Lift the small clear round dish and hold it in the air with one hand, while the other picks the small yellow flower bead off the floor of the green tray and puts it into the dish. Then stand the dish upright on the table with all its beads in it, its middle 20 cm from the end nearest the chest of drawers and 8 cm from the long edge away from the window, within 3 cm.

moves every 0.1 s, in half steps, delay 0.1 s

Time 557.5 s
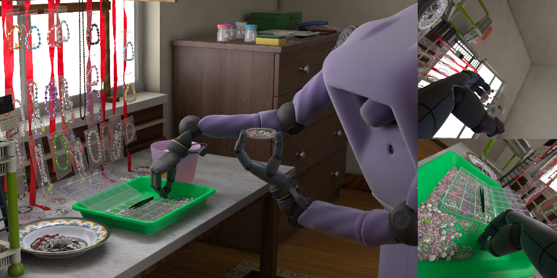C514 R472654720500600500416500446000t516536606i526541607m507541607e564603739 L532590623500400500600500494060t517498606i526422607m507422607e605621573

hold
hold
hold
hold
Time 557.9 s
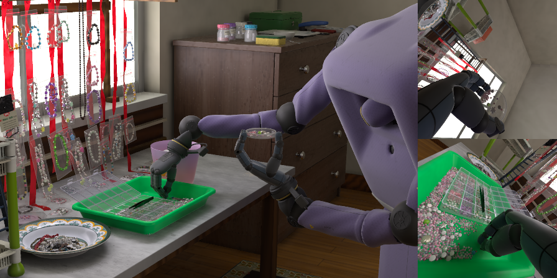C514 R472654720500600500416500446000t516536606i526541607m507541607e564603739 L532590623500400500600500494060t517498606i526422607m507422607e605621573

hold
hold
hold
hold
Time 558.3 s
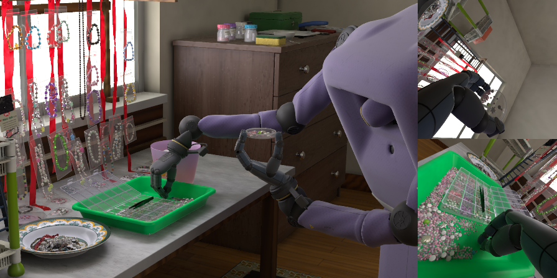C514 R472654720500600500416500446000t516536606i526541607m507541607e564603739 L532590623500400500600500494060t517498606i526422607m507422607e605621573

hold
hold
hold
hold
